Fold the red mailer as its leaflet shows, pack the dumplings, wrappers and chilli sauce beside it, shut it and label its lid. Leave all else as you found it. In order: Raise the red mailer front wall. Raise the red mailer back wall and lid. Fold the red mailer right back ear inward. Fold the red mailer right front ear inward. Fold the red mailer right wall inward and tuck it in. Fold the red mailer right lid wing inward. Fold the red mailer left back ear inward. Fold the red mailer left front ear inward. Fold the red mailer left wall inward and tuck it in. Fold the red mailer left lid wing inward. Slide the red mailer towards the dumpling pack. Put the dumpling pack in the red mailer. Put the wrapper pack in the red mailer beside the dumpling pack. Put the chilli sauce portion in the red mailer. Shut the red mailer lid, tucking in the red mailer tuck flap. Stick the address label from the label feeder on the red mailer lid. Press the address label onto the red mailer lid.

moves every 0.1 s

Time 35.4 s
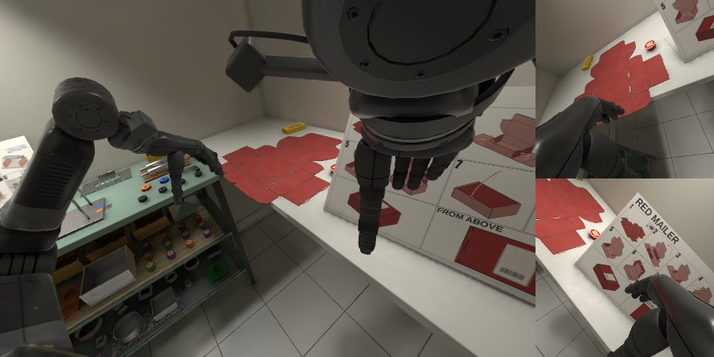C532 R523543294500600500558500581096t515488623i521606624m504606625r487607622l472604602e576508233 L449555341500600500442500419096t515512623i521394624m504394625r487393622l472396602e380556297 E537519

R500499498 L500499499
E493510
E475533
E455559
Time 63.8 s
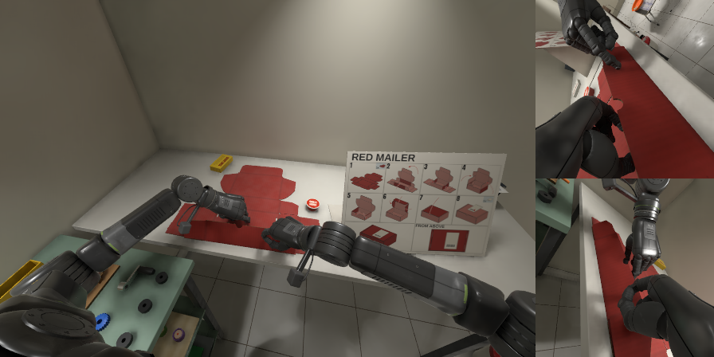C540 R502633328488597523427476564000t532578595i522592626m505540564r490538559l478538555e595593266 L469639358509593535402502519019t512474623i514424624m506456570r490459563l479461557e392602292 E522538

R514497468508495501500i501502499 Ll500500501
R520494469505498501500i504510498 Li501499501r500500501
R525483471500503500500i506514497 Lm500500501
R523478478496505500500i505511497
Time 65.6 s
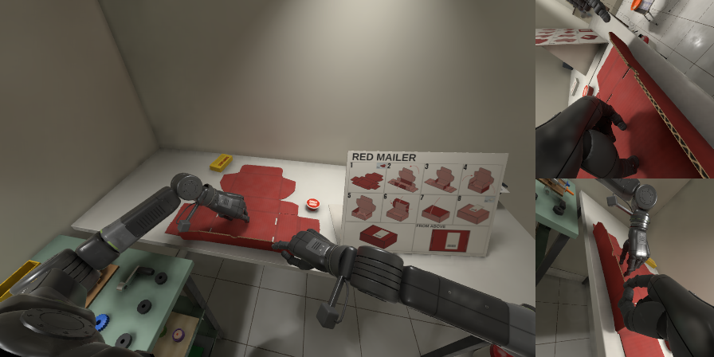C541 R513624313488596524430475567000t532578595i529610622m505540564r490538559l478538555e608590254 L468638357506594533402500518026t514480624i515423626m506457573r490459565l478461559e392601291 E522538

R502493502494504500500 L504494492494499502500t501508500i500495500m500500502r500501501l501500501
R503492501495504500500 L506495489494500501500t501502500i501499500
R503492501495505500500 L506497488494500501500t500506500i500495500r500500501
R502493501495505501500 L506499489494500501500t500502500i500499500
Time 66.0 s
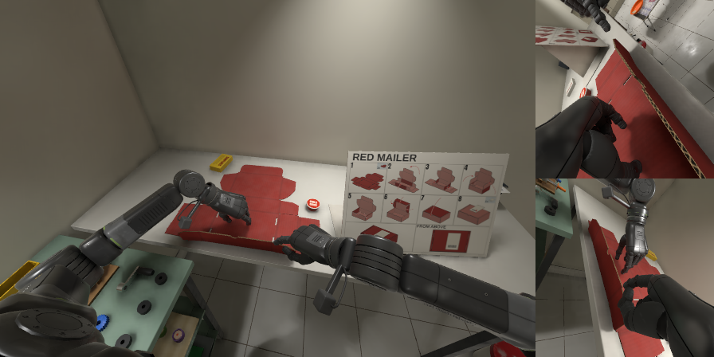C541 R514621313489598517434480573000t532578595i529610622m505540564r490538559l478538555e607588256 L470637354505597526402500518033t515486624i515420626m506457574r490460566l479461560e393601293 E522538

R502493502494505501500 L505499490494500502500t500507500i500493500
R502493502494504500500 L505499490493500501500t500502500i500498500
R502493502494504500500 L506499490493500501500t500506500i500494500
R502493502495504500500 L506499490493500501500t500503500i500497500
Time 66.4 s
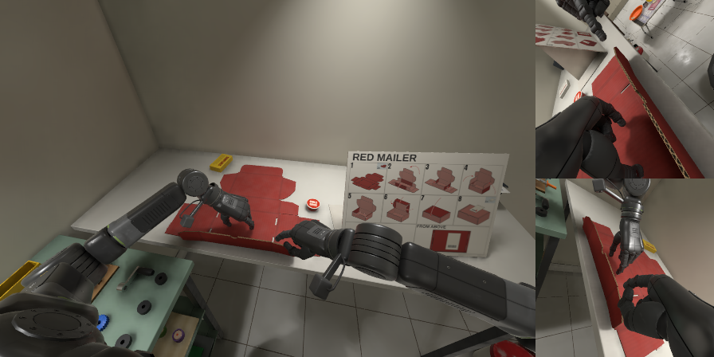C541 R514619314489599510439486578000t532578595i529610622m505540564r490538559l478538555e606586259 L472637349503599517402500517041t515491624i515415626m506457575r490460566l479461560e395601294 E522538

R502493501495505500500 L506499490493500502500t500508500i500492500
R502493501495505500500 L505499489493500501500t500503500i500497500
R502493502494505500500 L505500489494500501500t500507500i500493500
R503492502494504501500 L505500489494500501500i500496500
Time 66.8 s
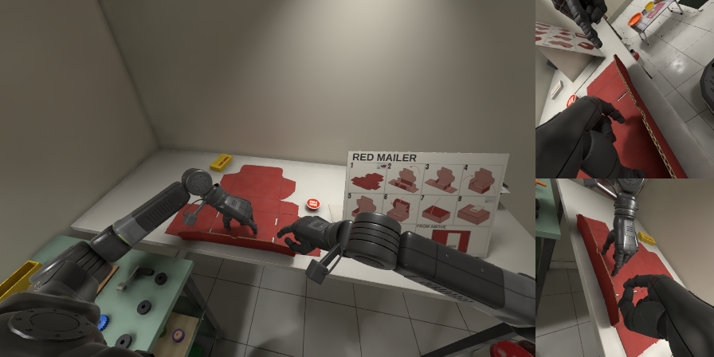C541 R515616315490599503444491582000t532578595i529610622m505540564r490538559l478538555e605584261 L474637345502600508402500517051t515498625i515407626m506457575r490460566l479461560e397602296 E522538

R503493502495504500500 L506499490494500502500t500507500i500494500
R502493501495504500500 L506499490493500501500
R502493501495504500500 L505499489493500501500t500505500i500495499
R502493502495504501500 L504500488493500501500t500504500
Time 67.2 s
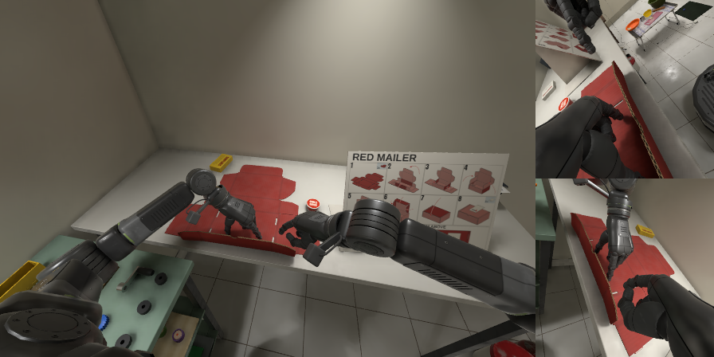C541 R515614316489599497449497586000t532578595i529610622m505540564r490538559l478538555e604582263 L475637341500600499402500517063t514506625i515401626m506457575r490460566l479461560e398602297 E522538

R502495501496503500500 L502501484495501501500i500497499
L500502479497502501500
L496501474499503500500
L493500473500504500500
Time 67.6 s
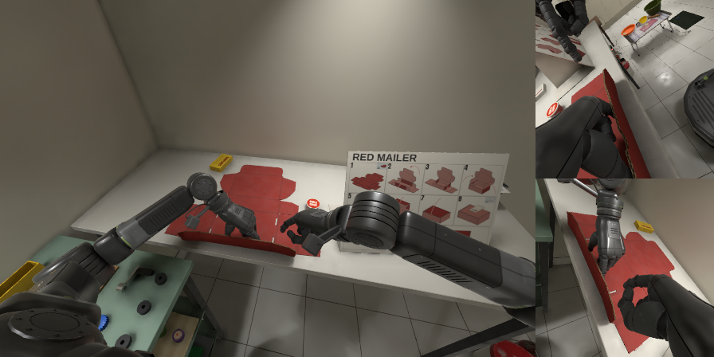C541 R516613316489599493451501587000t532578595i529610622m505540564r490538559l478538555e603580264 L475638334499600494402500520066t514508624i515398625m506457575r490460566l479461560e396603295 E522538

L491499473500505500500
L491499474500505500500
L491499474500505500500
L492496477500505500500
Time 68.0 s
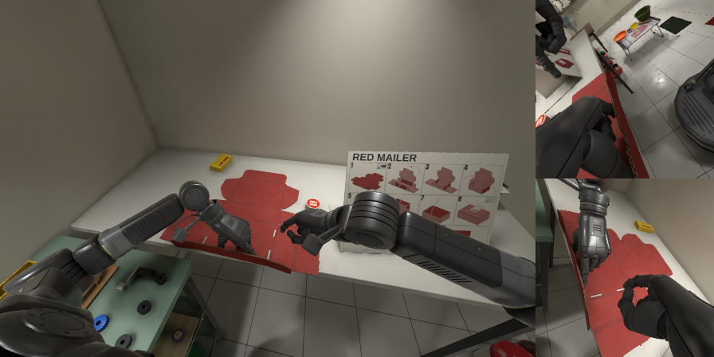C541 R516613316489599493451500587000t532578595i529610622m505540564r490538559l478538555e603581264 L472638324499600494403500526066t514508624i515398625m506457575r490460566l479461560e390600290 E522538

L497483491
L502468508
L502454518499500500500
L498451519498499499500
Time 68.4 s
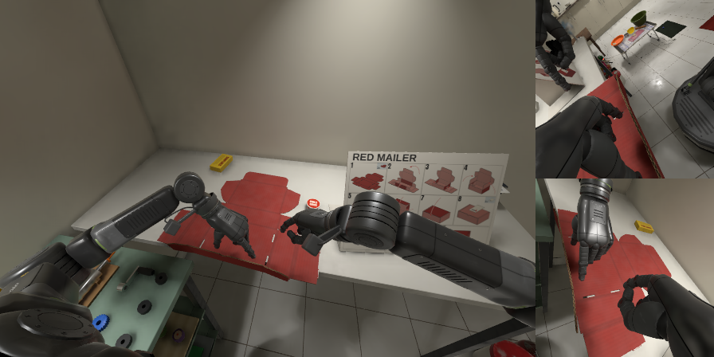C541 R516613316489599493451500587000t532578595i529610622m505540564r490538559l478538555e603581264 L471627325499600494404500529066t514508624i515398625m506457575r490460566l479461560e390597293 E522538

L497465512
L498484504
R500499498
hold
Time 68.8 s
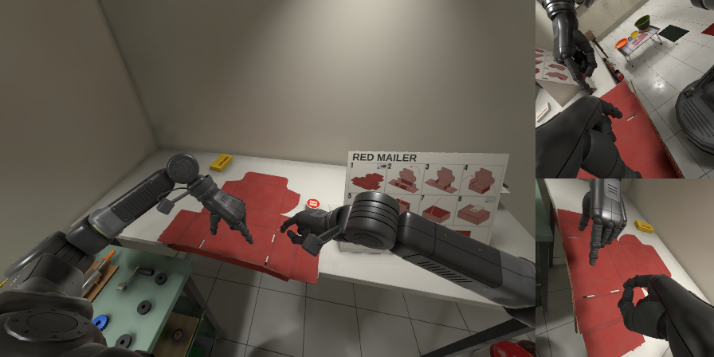C541 R516613316489599493451501587000t532578595i529610622m505540564r490538559l478538555e603581264 L470619328500600493404502528066t514508624i515398625m506457575r490460566l479461560e391594296 E522538

hold
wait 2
R501499497
R502498496
hold
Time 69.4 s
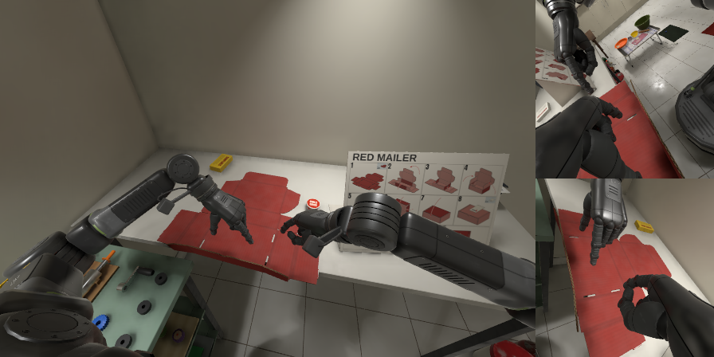C541 R516613315489599493451501587000t532578595i529610622m505540564r490538559l478538555e604581264 L470619328499600493404501528066t514508624i515398625m506457575r490460566l479461560e391594296 E522538

hold
hold
L481495511498494497500
L461491523495489494500
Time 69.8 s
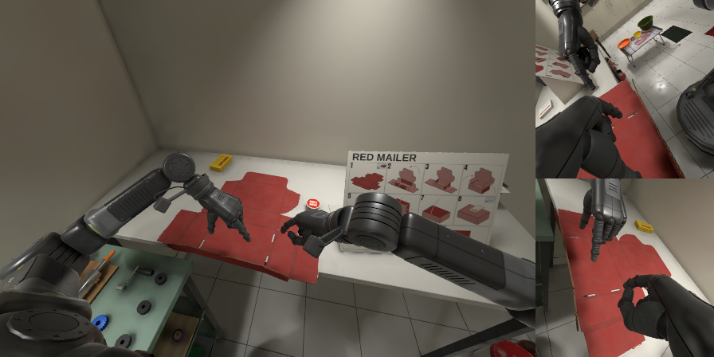C541 R516613315489599493451500587000t532578595i529610622m505540564r490538559l478538555e603580264 L466618331502600491403504523066t514508624i515398625m506457575r490460566l479461560e389593295 E522538

L446490530494485493500e474481478
L444493529493485492500
L445495528494485492500
R500500500 L446495528494486492500
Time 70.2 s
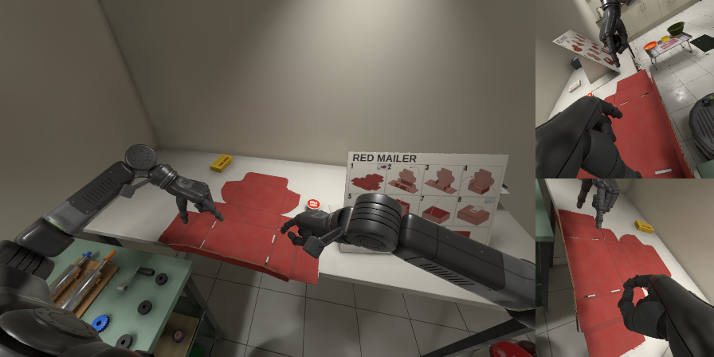C541 R516613315489599493451500587000t532578595i529610622m505540564r490538559l478538555e604581264 L445616342516597484401517502066t514508624i515398625m506457575r490460566l479461560e381587287 E522538

R494500503 L446495528494486493500
R488501506 L445495528493486493500
R484501508 L446495528492485493500
R483501509 L451495527491486493500
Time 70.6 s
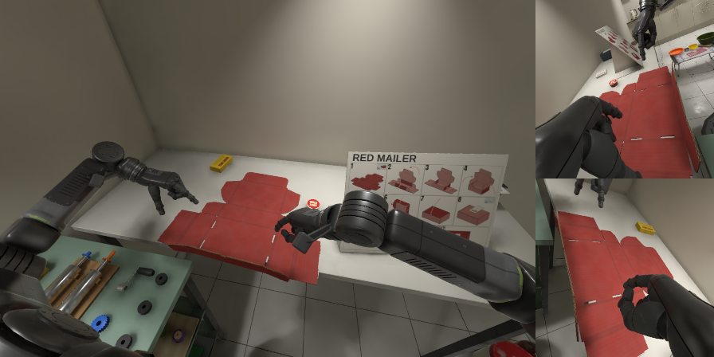C541 R512614317489599493451501587000t532578595i529610622m505540564r490538559l478538555e600581267 L427614352528594480405525484066t514508624i515398625m506457575r490460566l479461560e379585286 E522538

R483501509 L464495522488487494500
R483501509 L479496517485488494500t500501500
R484501509 L490496512483489495500
R484501509 L495496510482490495500t501501500i501499500
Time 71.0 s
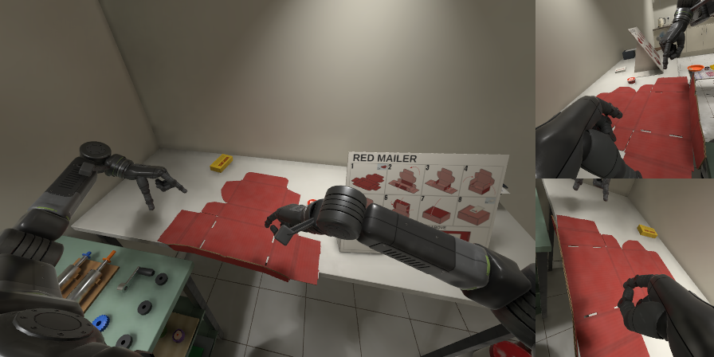C541 R505614322489599493451501587000t532578595i529610622m505540564r490538559l478538555e594582271 L416612359542585467412528461068t514509624i515398625m506457575r490460566l479461560e383585292 E522538

R483501509 L498496508481491495500
R483501509 L500496507481491494500i500499500
R483501509e483498511 L502496506481491494500
R483502508e483498510 L502496506481491495500t500501500
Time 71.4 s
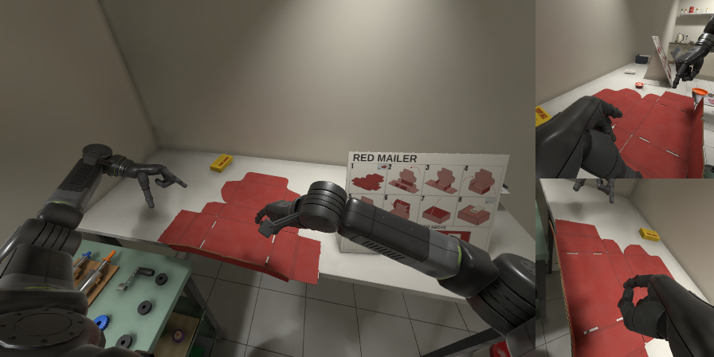C541 R498615325489599493451501587000t532578595i529610622m505540564r490538559l478538555e588582275 L416611362553570453420522444068t515510624i515397625m506457575r490460566l479461560e388585298 E522538

R483503507e483500509 L503497505482492495500
R484505506e483502508 L504497504482492495500
R485508505 L505497503481492494500
R485511503 L505496504481492494500
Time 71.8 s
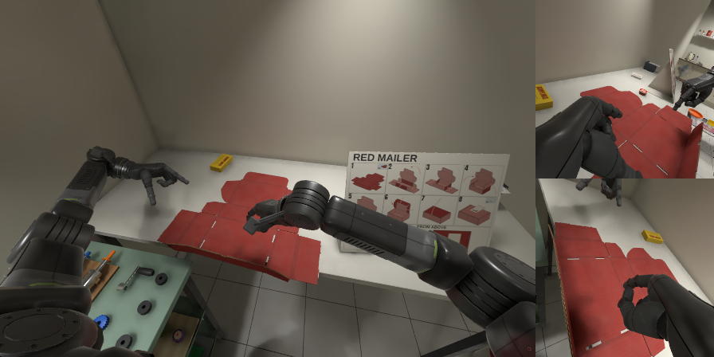C541 R492618328489599493451501587000t532578595i529610622m505540564r490538559l478538555e582582278 L418609364564552443429512431069t515510624i515397625m506457575r490460566l479461560e392586302 E522538

R487513501 L504496504481492494500
R489515499 L505497503481492495500t500501500i500498500
R490515498 L505497502481492495500
R489516498 L505497502481491495500
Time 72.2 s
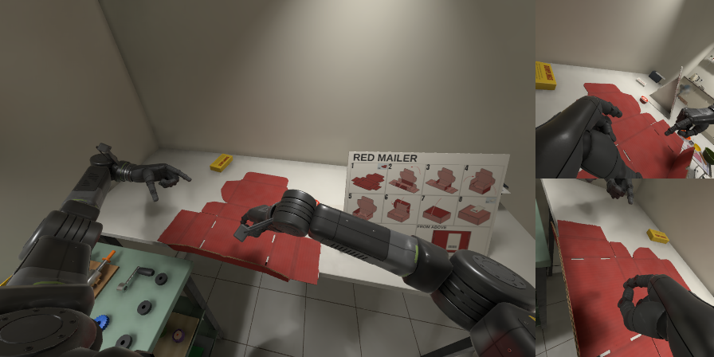C541 R487624328489599493451501587000t532578595i529610622m505540564r490538559l478538555e577585279 L420608365573532440437498422070t515511623i515396624m506457575r490460566l479461560e395587304 E522538

R489516499 L505497502481491494500i500499500
R489516498 L506497502481492494500t500498501i500501501
R490515498 L506497502481492494500t500501500i500499500
R491515498 L506497502481492495500t500499500i500501500
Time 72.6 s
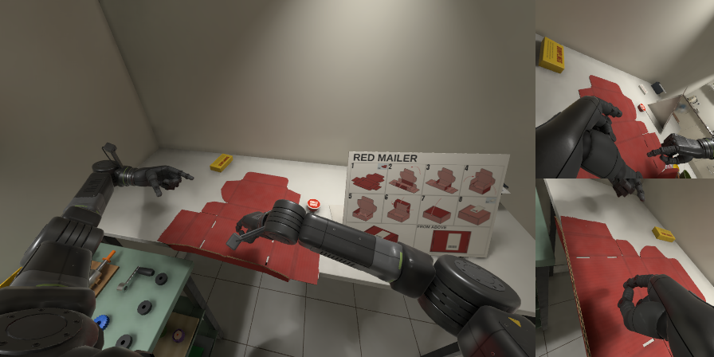C541 R483631328489599493451501587000t532578595i529610622m505540564r490538559l478538555e573589278 L422606367582510443445482418070t515511623i515395624m506457575r490460566l479461560e395589303 E522538

R494509499 L505497501481492495500t500502500i500499500
R498503499 L505497501482492495500e493505489
L503497500488494496500
hold
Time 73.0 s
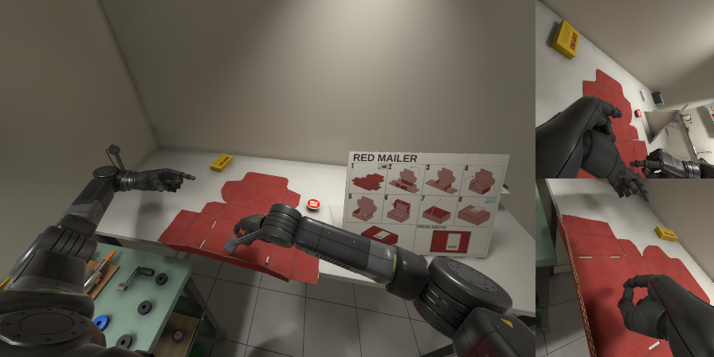C541 R481632328489599493451500587000t532578595i529610622m505540564r490538559l478538555e572590278 L423605368586494450451468419071t515512623i515396624m506457575r490460566l479461560e392592299 E522538

hold
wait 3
L501498497
hold
hold
